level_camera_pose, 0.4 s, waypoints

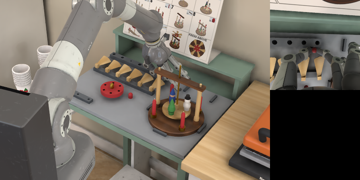R 122 1046 1531, 21 96 16, 79 -7 -61, 13, tips 0 -22 175, 30 113 167, 0 15 178, -30 106 172. Camera 1095, 1 59 81, 100 -2 0
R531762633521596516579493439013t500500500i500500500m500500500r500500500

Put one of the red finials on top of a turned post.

R531749630521596518584492446000t500507497i500495503m500489495r500502498
